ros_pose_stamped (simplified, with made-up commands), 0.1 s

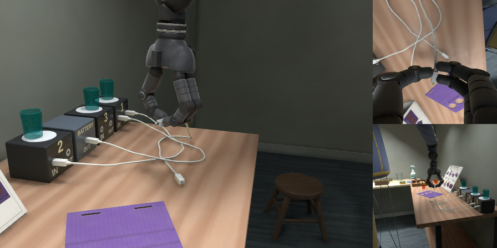R 558 224 129, -1 6 -100, -99 -15 0, 4, tips 0 -15 158, 15 11 159, -15 14 160. Camera 11 694 365, 68 -66 -31, -69 -72 2
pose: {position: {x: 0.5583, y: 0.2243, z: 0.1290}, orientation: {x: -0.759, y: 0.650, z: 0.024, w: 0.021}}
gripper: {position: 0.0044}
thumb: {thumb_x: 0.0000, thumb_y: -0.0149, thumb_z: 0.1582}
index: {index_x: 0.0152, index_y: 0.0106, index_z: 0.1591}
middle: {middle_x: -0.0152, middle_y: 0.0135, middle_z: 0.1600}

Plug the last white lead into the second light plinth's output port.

pose: {position: {x: 0.5788, y: 0.2419, z: 0.1322}, orientation: {x: -0.703, y: 0.711, z: 0.019, w: 0.027}}
gripper: {position: 0.0000}
thumb: {thumb_x: 0.0000, thumb_y: 0.0050, thumb_z: 0.1450}
index: {index_x: 0.0152, index_y: -0.0053, index_z: 0.1500}
middle: {middle_x: -0.0152, middle_y: -0.0042, middle_z: 0.1500}
